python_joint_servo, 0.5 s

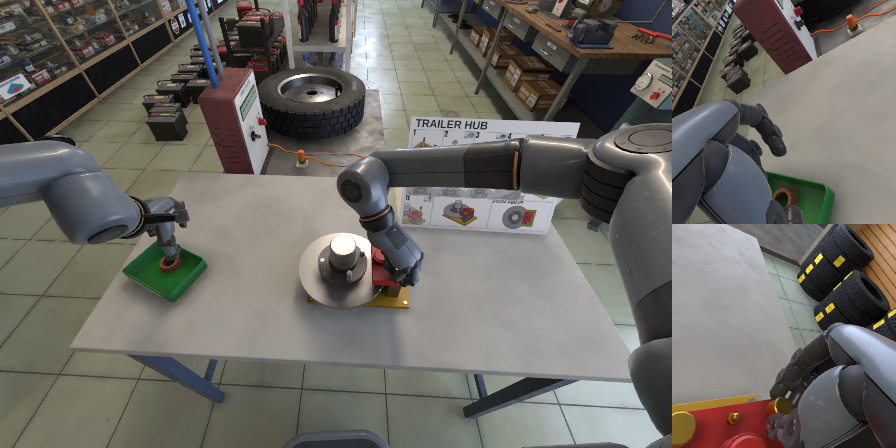R joints 83 47 -96 88 -79 102 11, 441 -145 967, 0 1 -100, -73 -69 0, 11, tips 16 34 123, 25 62 124, 6 61 124, -14 42 56. L joints 110 101 -122 124 -120 49 -108, 490 304 1038, 1 0 -100, -97 -26 -1, 29, tips 18 -16 108, 27 -78 109, 6 -44 75, -13 -40 66. Torso joints 731. Head -2 49. Camera 128 -2 1483, 66 -3 -75, -4 -100 0
right.servo_j([1.442, 0.820, -1.668, 1.527, -1.371, 1.781, 0.196])
right.gripper.move(0.011)
right.move_thumb(0.016, 0.034, 0.123)
right.move_index(0.025, 0.062, 0.124)
right.move_middle(0.006, 0.061, 0.124)
right.move_ring(-0.014, 0.042, 0.056)
left.servo_j([1.925, 1.763, -2.134, 2.163, -2.088, 0.860, -1.890])
left.gripper.move(0.029)
left.move_thumb(0.018, -0.016, 0.108)
left.move_index(0.027, -0.078, 0.109)
left.move_middle(0.006, -0.044, 0.075)
left.move_ring(-0.013, -0.040, 0.066)
torso.move(0.731)
head.move(-0.037, 0.851)

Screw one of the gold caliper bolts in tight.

right.servo_j([1.258, 1.005, -1.550, 1.487, -1.021, 1.534, 0.893])
right.gripper.move(0.000)
right.move_thumb(0.019, 0.056, 0.114)
right.move_index(0.024, 0.051, 0.120)
right.move_middle(0.006, 0.051, 0.119)
right.move_ring(-0.013, 0.042, 0.057)
left.servo_j([1.925, 1.764, -2.135, 2.163, -2.089, 0.859, -1.890])
left.move_thumb(0.018, -0.015, 0.108)
